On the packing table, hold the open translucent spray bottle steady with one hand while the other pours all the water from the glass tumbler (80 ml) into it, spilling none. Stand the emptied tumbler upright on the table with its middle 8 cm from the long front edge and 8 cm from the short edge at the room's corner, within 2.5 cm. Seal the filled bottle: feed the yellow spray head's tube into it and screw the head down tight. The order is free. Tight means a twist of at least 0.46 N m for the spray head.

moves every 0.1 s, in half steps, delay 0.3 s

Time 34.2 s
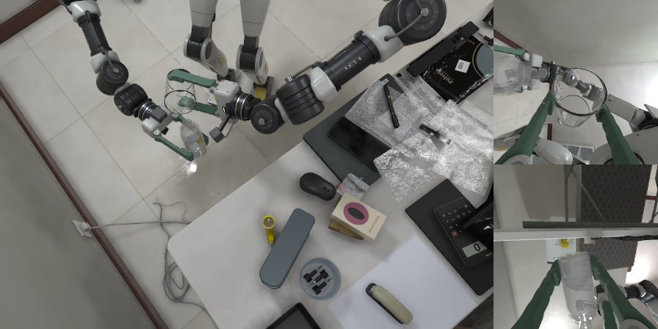C571 R450742343580503440559517579049e363702454 L442705371411525537491409541071e576660382

R499500507507500501500 L552500441470468474500
R498502510510500502500 L544502429470466474500
R499502512512500501500 L536506417468466475500
R499502512512500501500 L526514404471468476500
R498502510512500501500 L515520396472470478500
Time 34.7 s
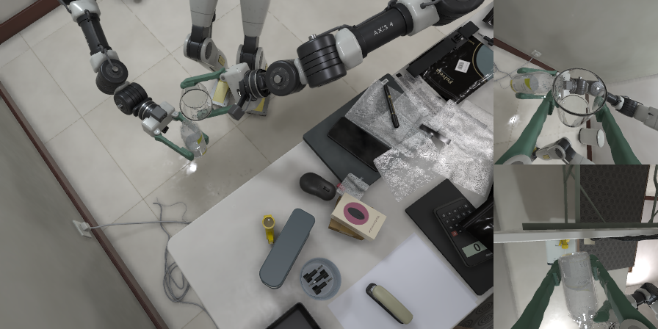C571 R450742344580506440559515579049e361702456 L454705358415552500459432561071e589650387

R498502510510500502500 L505522392475472479500
R498500510510500502500 L498524391475472479500e448512465
R498500510512500501500 L492526393477474480500
R499502512512500501500 L490528394478476482500
R499502512510498502500 L490528394478476482500
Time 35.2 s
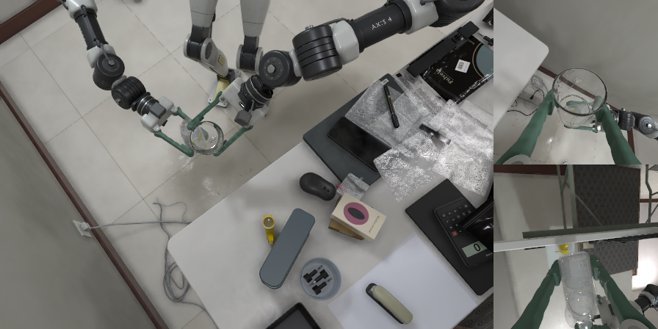C571 R449743347579514441559507581049e359702458 L459709330433564462429461559071e581652382

R497502508508498503500 L489526397479476483500
R500500504504500500500 L489526395479476483500
L489530397479478483500e419516474
R500498500500500500500 L493540404482482484500e421514477
R500498500 L497552413486486489500e424518485
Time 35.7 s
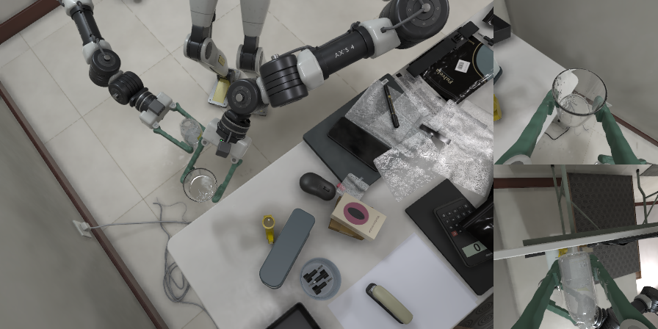C571 R449743349579521443558500581049e357702460 L456716301455563436413485547071e563658374

L500564434491492495500e438522494
L502564453495496498500
L503556474
L500542487
L499532494
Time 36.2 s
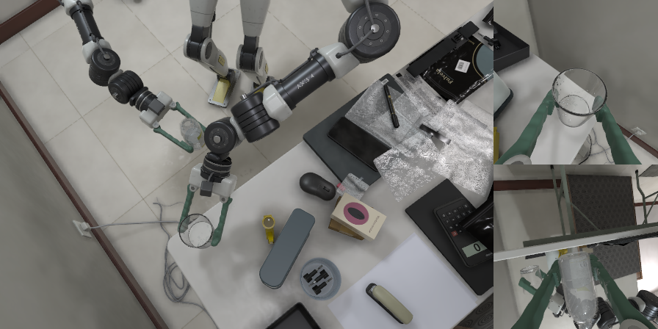C571 R449743349579521443559500581049e357702460 L455731277471558424406500535071e545662371

L499524498500500500531
L500514500
hold
L501502502
hold
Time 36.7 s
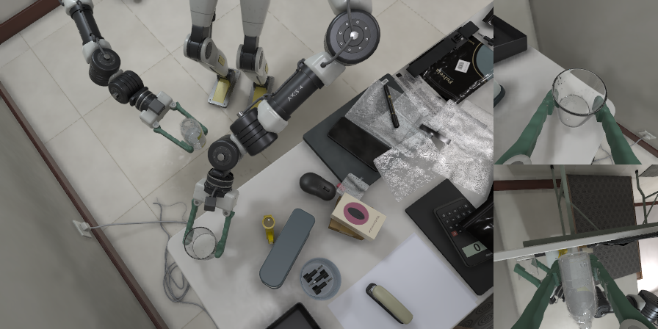C571 R449743349579521443559500581049e357702460 L455739275471558423406500535075e540665372

hold
hold
hold
L503490512
L507476525
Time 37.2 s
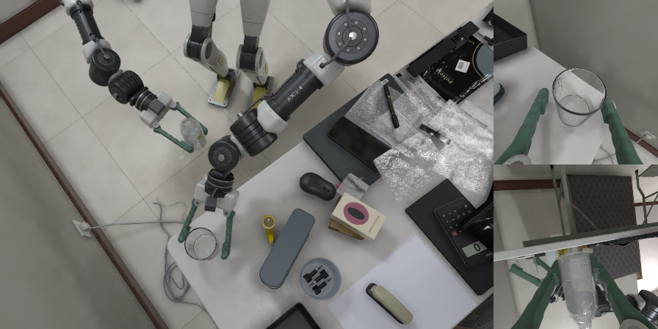C571 R449743349579521443559500581049e357702460 L455740275471558423406500535102e540665372

L517458541
L524446557498500501460
L538440566495498503460
R500500500 L551444567491496504460
L561462555486494504500
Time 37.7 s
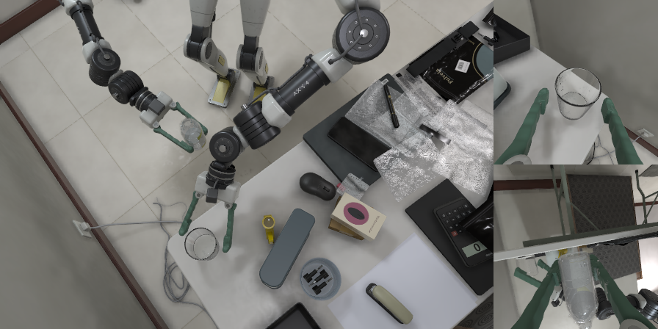C571 R449743349579521443559500581049e357702460 L458733282471557423406500535102e551663372

L569480543483492506460
L571490538481492507462
L567496535481492507500
L565500531481492507500e528526531
L567506530478490506500e524548546
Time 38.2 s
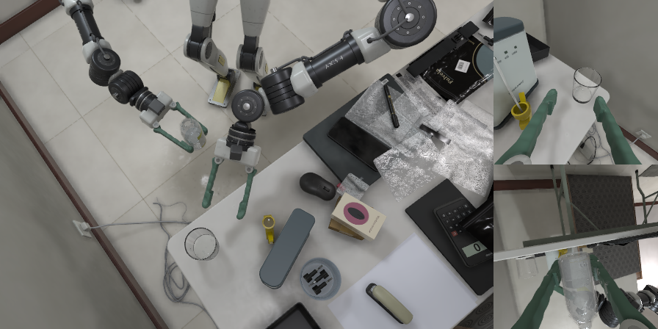C571 R449743349579521443559500581049e357702460 L476722298473546415405500530051e571659379

L580516535475488507500e520558552
L583524532475488507500
L563536512480492505500
L536540492486494502500
L512536483492496502500
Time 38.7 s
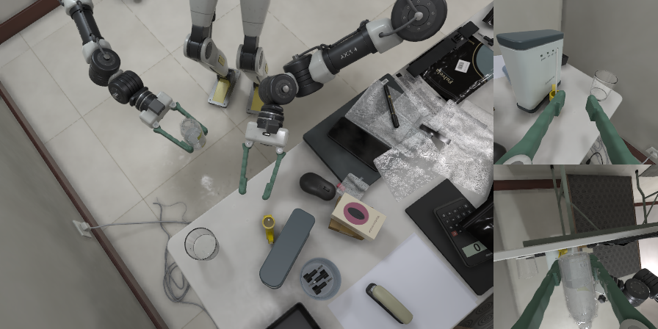C571 R449743349579521443559500581049e357702460 L493725307478530407403498522041e578669390

L501524484
L500512491
hold
hold
L498502486
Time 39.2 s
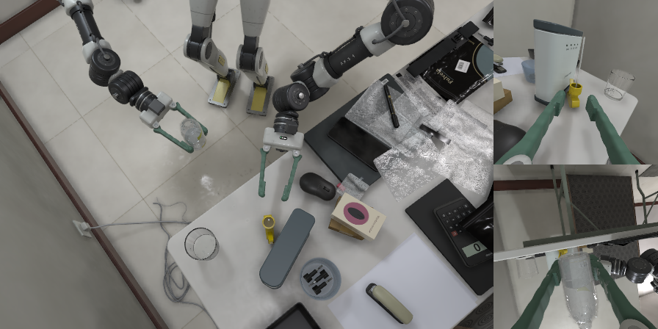C571 R449743349579521443559500581049e357702460 L500733304481521404402497519041e575675392

L494506468
L491508451
L490512445
L491510451500498500500
L492508460e477498484
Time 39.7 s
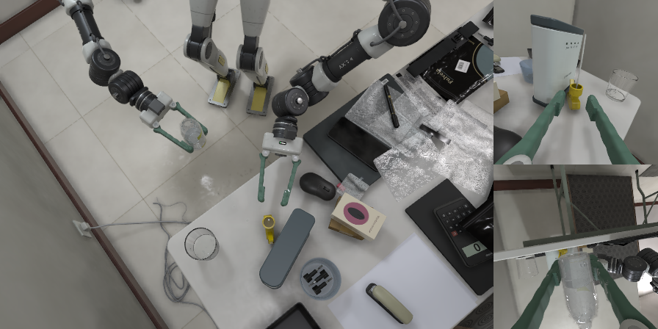C571 R449743349579521443559500581049e357702460 L499734298481521404402498519041e572675391

L493506466
L496506473
L496504486
hold
hold
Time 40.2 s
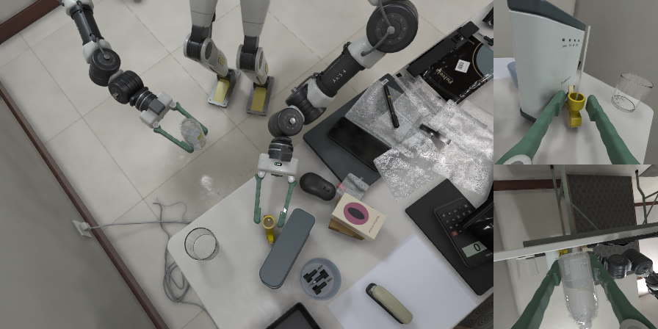C571 R449743349579521443559500581049e357702460 L497736288482521404402498518041e566676387

L502500499500500500483
hold
hold
hold
hold
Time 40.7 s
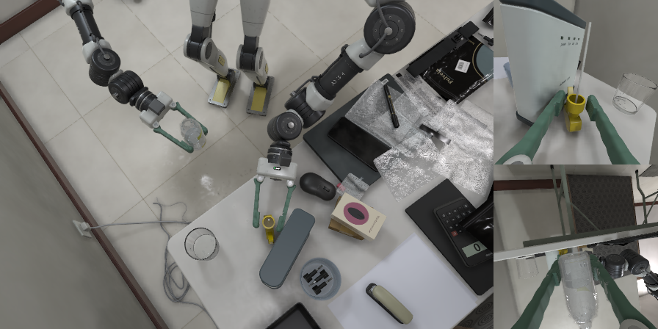C571 R449743349579521443559500581049e357702460 L496737286482521404402498518041e566676387

hold
hold
hold
hold
hold
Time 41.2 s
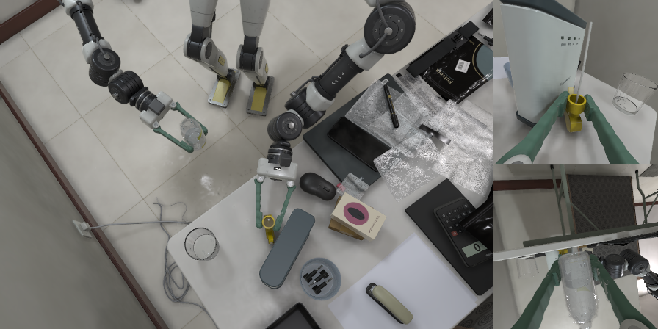C571 R449743349579521443559500581049e357702460 L496737286482521404402497518026e566676387

L500500500500500500494
hold
hold
hold
hold
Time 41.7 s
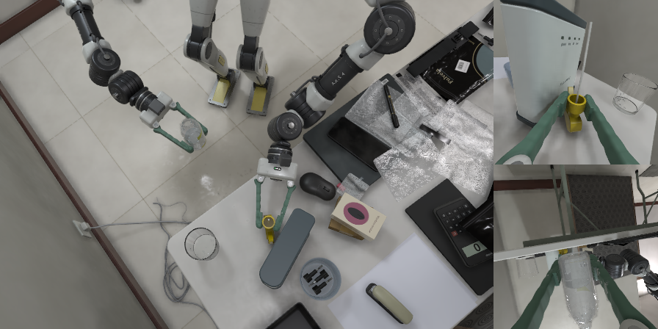C571 R449743349579521443559500581049e357702460 L496737286482521404402497518026e566676387

hold
hold
hold
hold
hold
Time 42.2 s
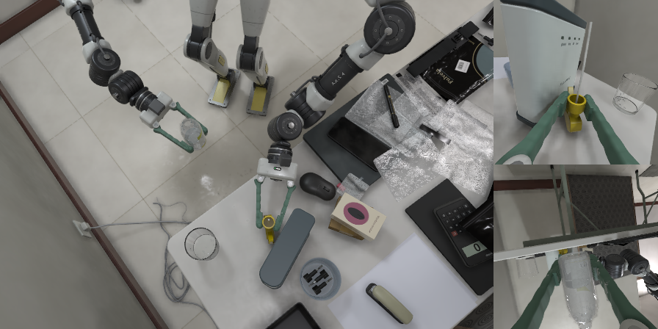C571 R449743349579521443559500581049e357702460 L496737286482521404402497518025e566676387

L499484503
L497464504
L494440507
L490426511502502504500
L487420515503502516500
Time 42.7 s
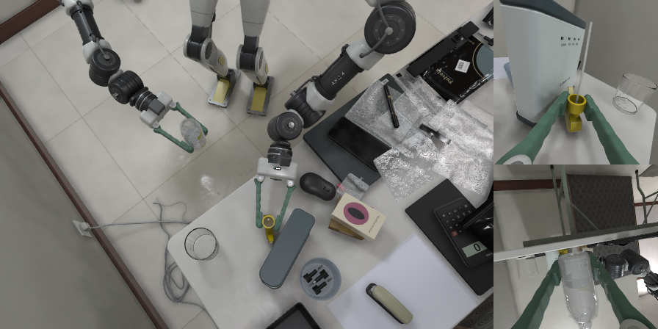C571 R449743349579521443559500581049e357702460 L496734287482521404402498518025e567674387

L482424519505502531500e538464500
L477438526510504544500
L472448531510504555500
L471452533513506560500
L471450533514506562500
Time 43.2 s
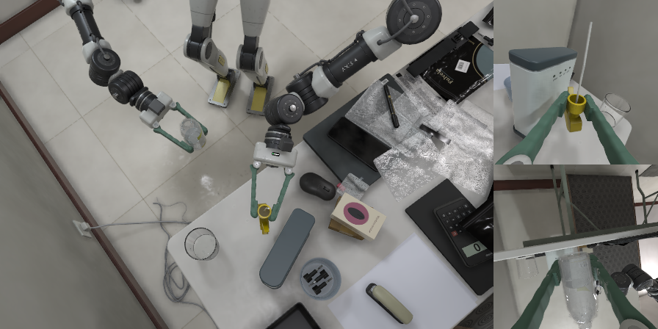C571 R449743349579521443559500581049e357702460 L492714291477521405404481519025e577665386

L473452532513506560500e522492514
L471454533513504560500e516494510
L471456533517506560500
L471460533519508560500
L473462532520508557500
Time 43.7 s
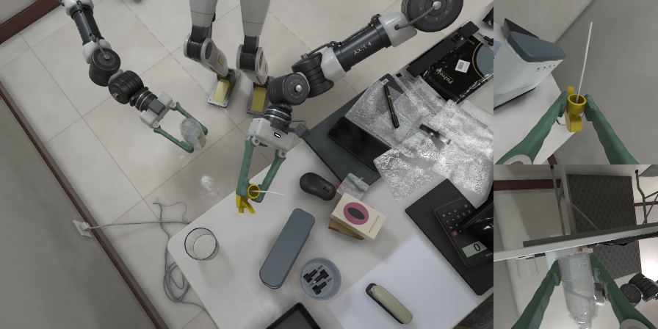C571 R449743349579521443559500581049e357702460 L485701300462516409431430517025e584663391

L471466533522508556500
L471470533524510557500
L473470532526512556500e511492506
L471472533528512555500e511490504
L471472533530512554500e507498506
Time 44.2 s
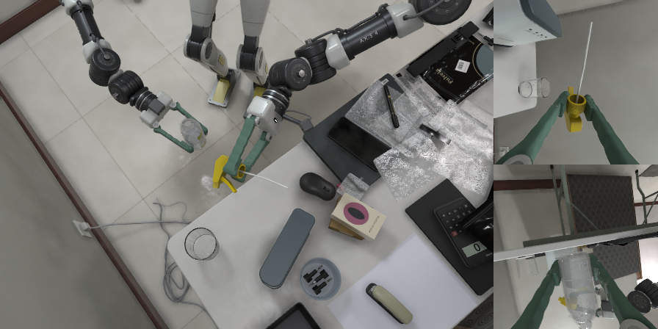C571 R449743349579521443559500581049e357702460 L476690310447508415485401499025e588663394

L471474533529512553500e506502508
L472478535531514552500e505502506
L471478533533514551500e504502505
L473482532534514550500e503504505
L473486532535516547500e503502505
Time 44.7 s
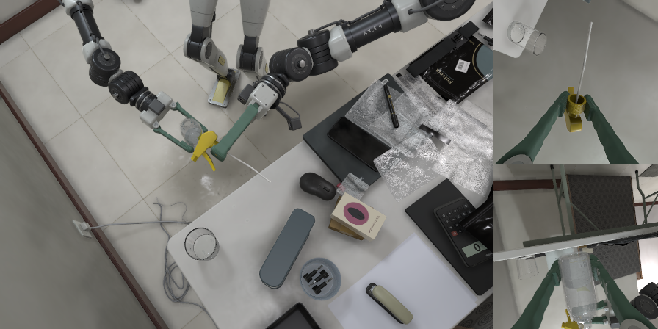C571 R449743349579521443559500581049e357702460 L469682320435501424533411470025e590662396

L472490535537518547500e503502505
L472490535539520546500e502502504
L472490535539520546500e499506503
L472492535540520543500
L472492535537518542500
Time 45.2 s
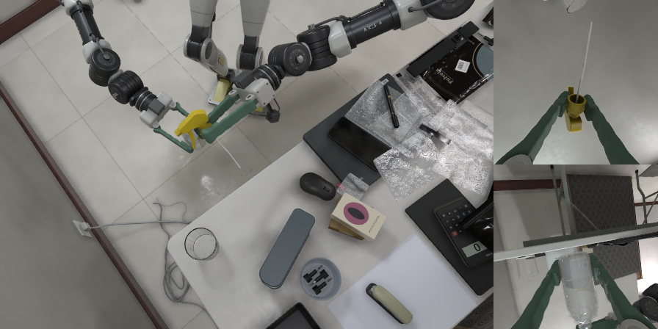C571 R449743349579521443559500581049e357702460 L461679329425495434559450437025e591664397

L466496540532514536500
L460502547523512527500
L458506553515508517500
L460510552507504510500
L467510542e475528503
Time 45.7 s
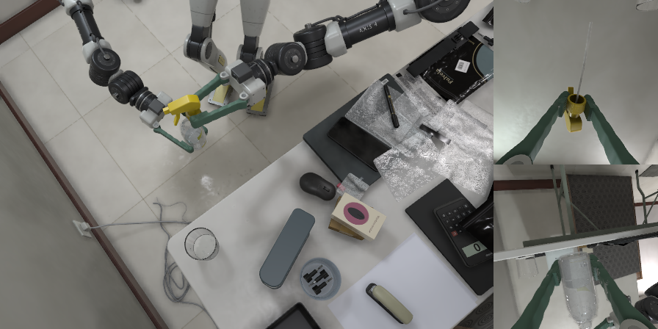C571 R449743349579521443559500581049e357702460 L453677339419488443558492419025e587669399

L476506529
L487502515
hold
hold
hold
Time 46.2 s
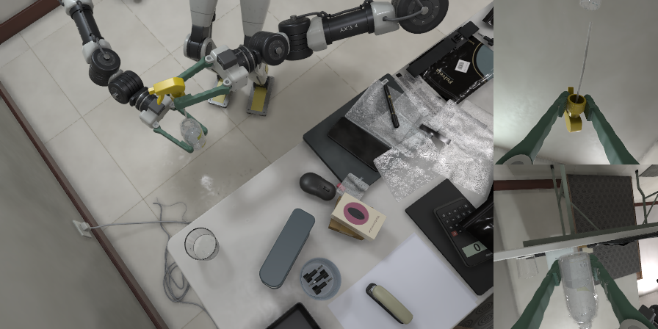C571 R449743349579521443559500581049e357702460 L445679350418486444556500417025e582677400

L496516497504500498500
L493532494
L496546495502500499500
L499558498
L498570501
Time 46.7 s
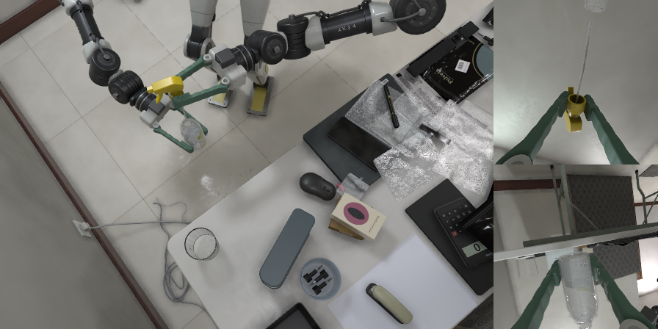C571 R449743349579521443559500581049e357702460 L444682350418487444556501417025e581678400

L496578500e478526510
L496576500
L497564499
L500550500501500497500
L500536500
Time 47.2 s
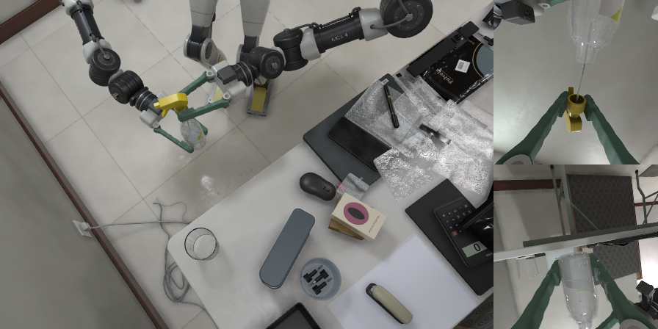C571 R449743349579521443559500581049e357702460 L443702349418487444556501417025e576684404

L500518500
L500506500
hold
hold
hold
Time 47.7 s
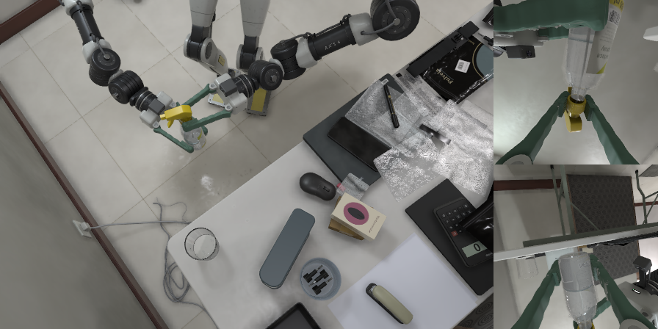C571 R449743349579521443559500581049e357702460 L443710349418488444556500417025e573687406

L500500500499500503500
L498502501
L498504501
L500508500
L502508499
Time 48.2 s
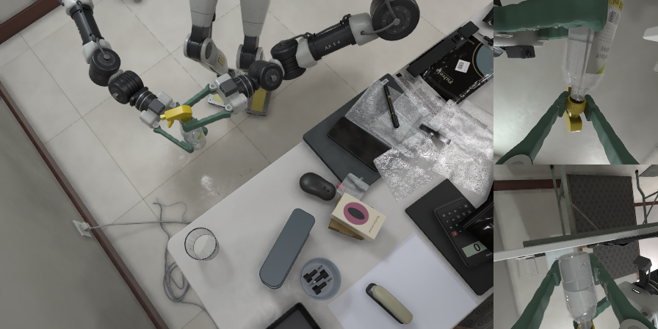C571 R449743349579521443559500581049e357702460 L443710349418487444556501417025e573688406

L500508500
L500508500
L500508500
L500508500
L500506500
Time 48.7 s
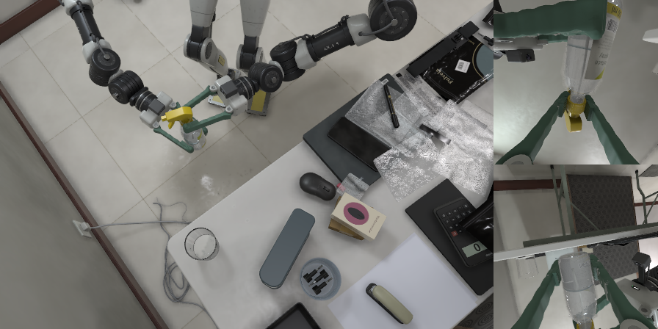C571 R449743349579521443559500581049e357702460 L443713349418487444556501417025e572689407

L500504500
L500504500
L498504501
hold
hold
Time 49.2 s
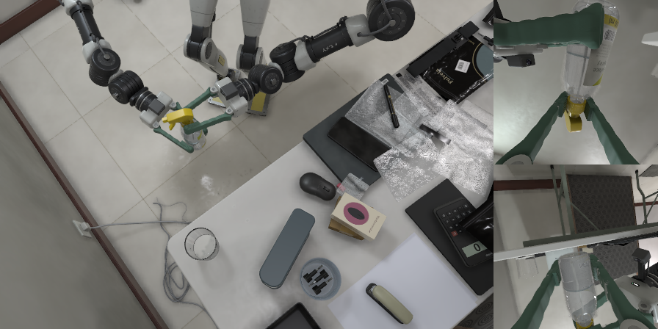C571 R449743349579521443559500581049e357702460 L443714349418487444556501417025e572690407

R502498499500500500493 L501502502500502500530
hold
L500502500
R500496500500500500504
hold
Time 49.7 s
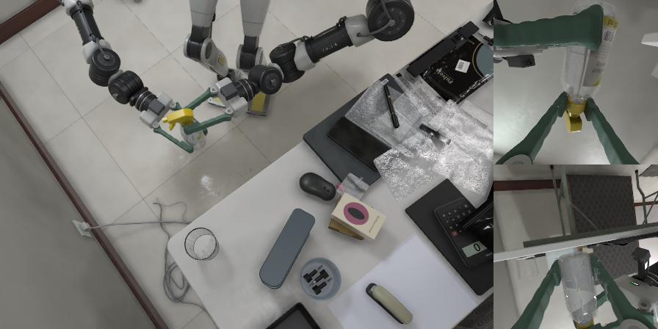C571 R449743349579521443559500581049e357702460 L443714349418487445556500417025e572689407

hold
hold
hold
L503498501
L516494510
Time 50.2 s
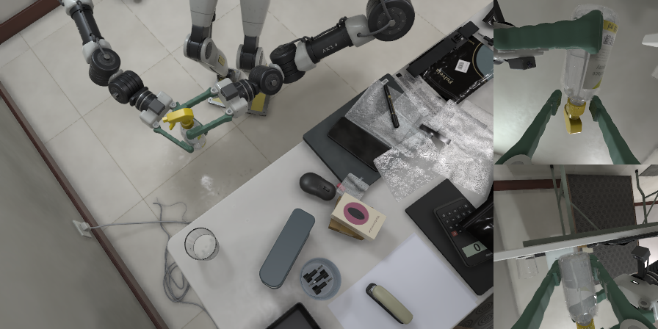C571 R449743349579521443559500581049e357702460 L443715349417487445555501417055e572689407

L531488523e529484506
L544480533503500496500e549470506
L546474532507500488500e564456505
R500500500 L525468517513500472500e561444494
L501466502518502458500
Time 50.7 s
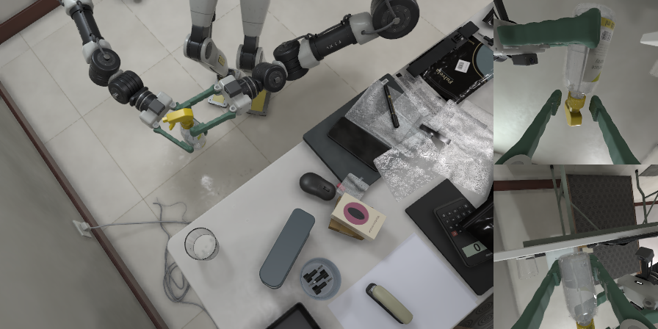C571 R449743349579521443559500581049e357702460 L447713353417488445555501417055e578686408

L489468496521502455500
L490474493522502457500
L493478494519504460500
L496482495515504466500
L496488495513502472500
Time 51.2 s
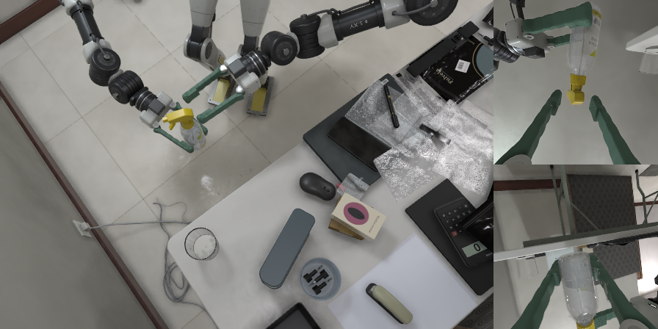C571 R449743349579521443559500581049e357702460 L451704355419522446555496416055e589669400

L496490497512502474500
L495490498513504476500
L495492498513504476500
L496494497514504474500
L496496497514504474500e434428429
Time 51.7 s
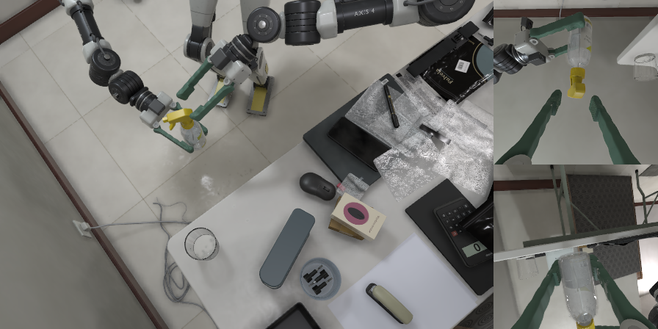C571 R449743349579521443559500581049e357702460 L449700354429553453551491414055e583655385

L498496496514502474500
L496496497515504471500
L495496498522506463500
L494498496528506452492
L494498496530508446500e361402452
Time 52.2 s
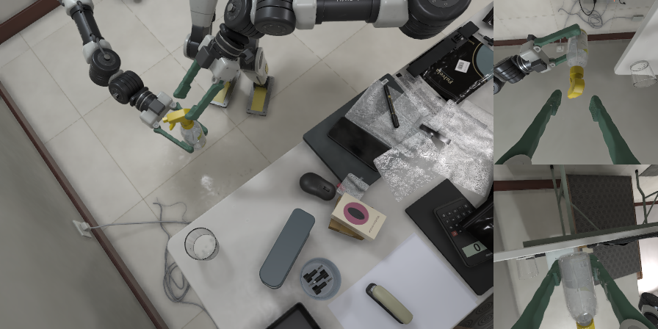C571 R449743349579521443559500581049e357702460 L448698353441570461546490412055e567638368

L493500499534510445500e355386468
L494506501533510447500e354394484
L496512500529508453500e363416500
L496528500522506466500e389446508
L497546499512504479500e423474510
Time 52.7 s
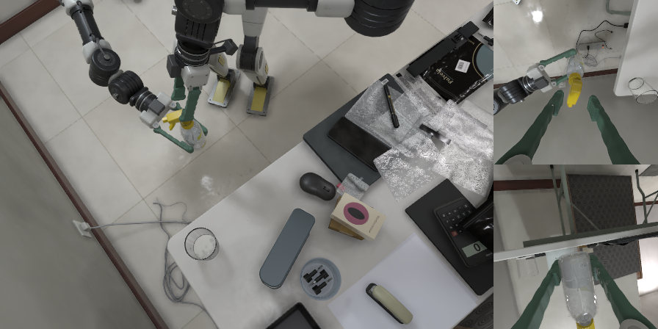C571 R449743349579521443559500581049e357702460 L447697352477596486535495407047e531611358

L500550500505502491500e458490504
L500542500501500497463e478492504
Re495496498 L502526499e492496502
L500508500e500500500
Le502498499
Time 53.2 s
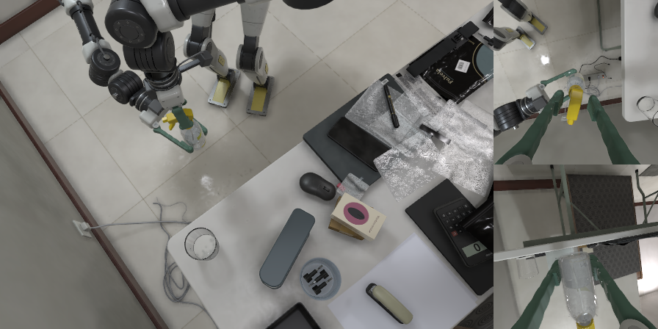C571 R449743349579521443559500581049e357703460 L446707351500600501531500405047e512603360

hold
hold
hold
hold
hold
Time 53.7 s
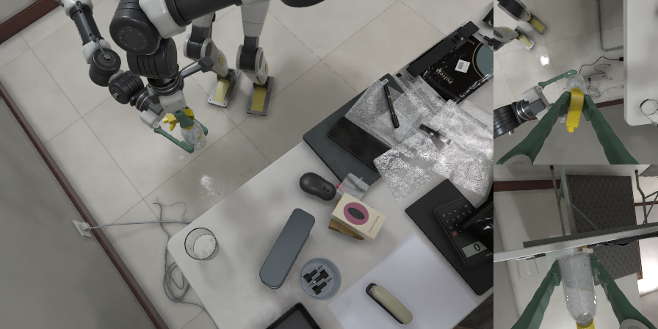C571 R449743349579521443559500581049e356702459 L446710351500600500531500405020e512603361

hold
L500498500501520502500
L497498499499544503500e501484502
L497496499498570501500e492470506
L498496501500590500500
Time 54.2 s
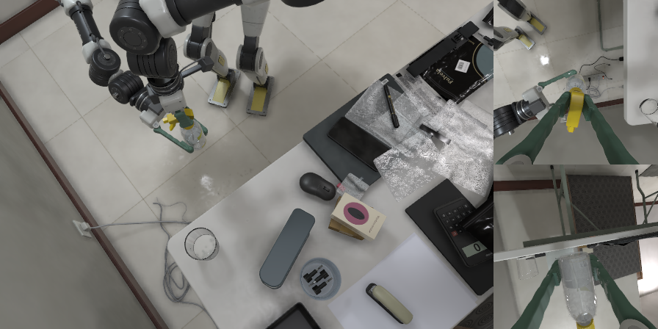C571 R449743349579521443559500581049e356702459 L446709351500600500526500403019e512603361

L498498501501598502500e493470508
L500498500501600502500
L500498500501600502500
L498498501501600502500e487472510
L498498501502600499500
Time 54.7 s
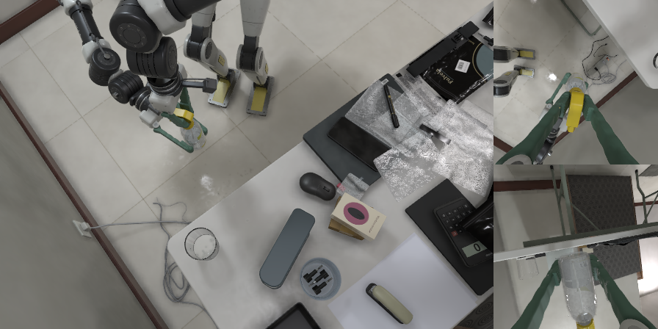C571 R449743349579521443559500581049e356702459 L446710351500600500455500411019e509595363

L499496503502600499500
L501498502502600499500
L503498501502600499500e483470515
L503498501502600499500
L500498500502604499500
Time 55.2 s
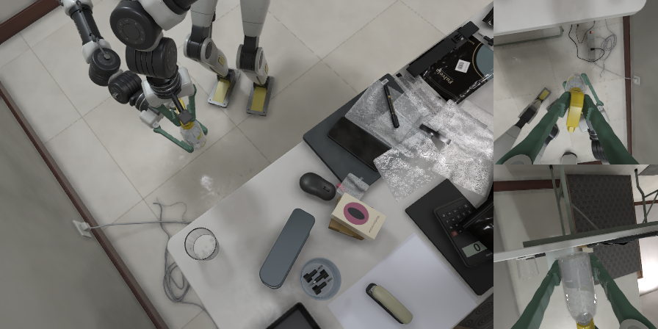C571 R449743349579521443559499581049e356702459 L446710351500600499401500485019e506588365

L500498500501606497500
L501498502501604497500e466470522
L503498501501604497500
L503498501500606496500
L502498499500600496500
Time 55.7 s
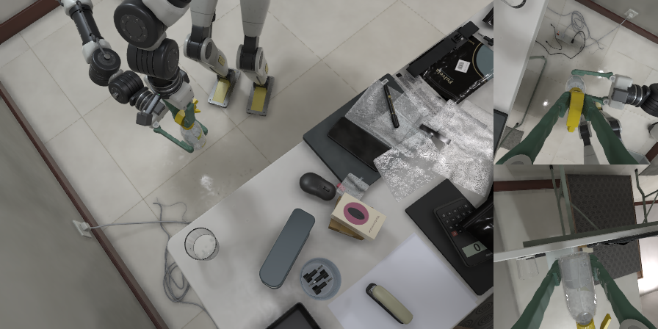C571 R449743349579520443559499581049e356702459 L446710351499600500433500574019e500581370

L502498499500592496500
L502498499498586496500e480488514
L502498499498584496500e491498504
L502498499498584496500
L502498499498582496500e495500503
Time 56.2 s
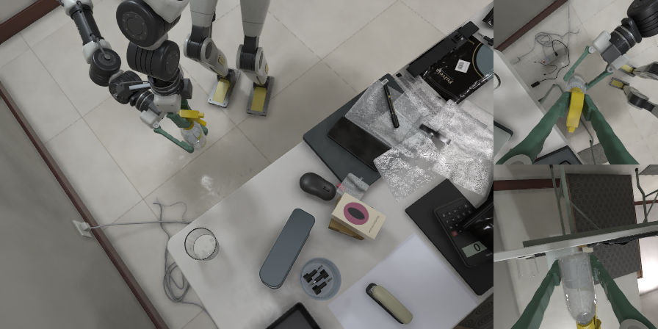C571 R449743349579520443559499581049e356702459 L446710351499600500520500598019e495576374

L502498499498582496500
L501498497499580498500e492494506
L501498497497572499500e501504497
L500498500497564499500e513512490
L502498499497548499500e515512489
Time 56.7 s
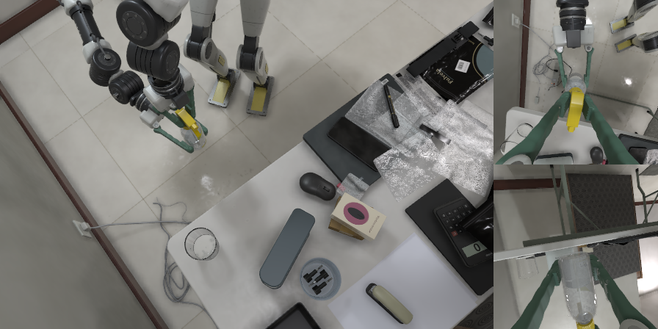C571 R449743349579521442559500581049e356702459 L446710351499600500587501548019e495576374

L501498497497532499500e513512490
L499498498499518498500
hold
L500496500497500499500
hold
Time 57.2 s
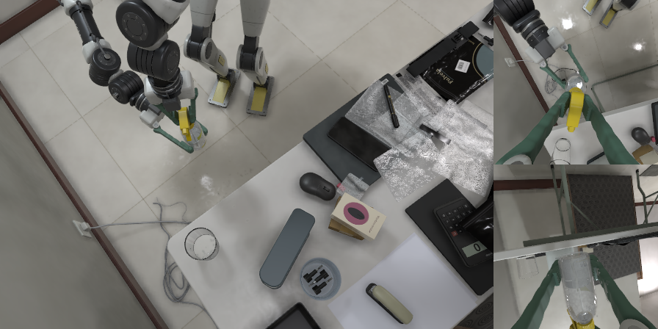C571 R449743349579521442559500581049e356702459 L446710351499600500599501511019e498579371

hold
L501498497497500499540e503504496
L501496497497500499540e506506495
L501498497499500498540
L498500501500500500540
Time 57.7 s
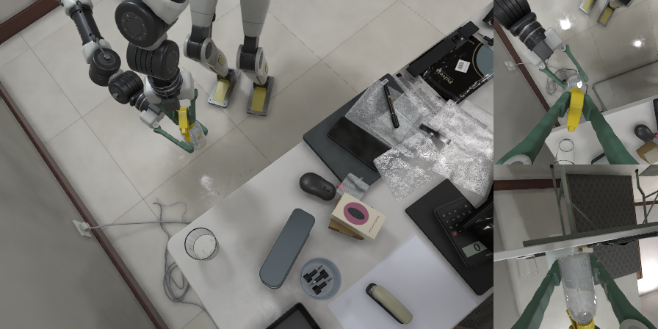C571 R449743349579521443559500581049e356702459 L446710351500600500599500510019e499580371

L498500501500500500540
L501500502500496500540
L500500500500476500540
R500498500 L500500500500452500537
L500500500499428498500
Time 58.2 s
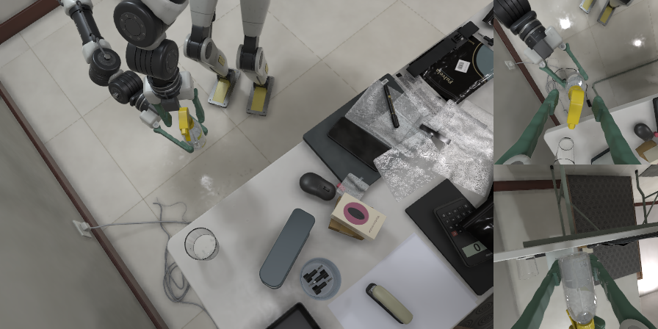C571 R449743349579521443559500581049e356702459 L446710351500600500599500511080e499580370

L500500500500408500500
L501500502500400500500
L501500502500398500500
L500500500500398500500e515522489
L500502500500398500500
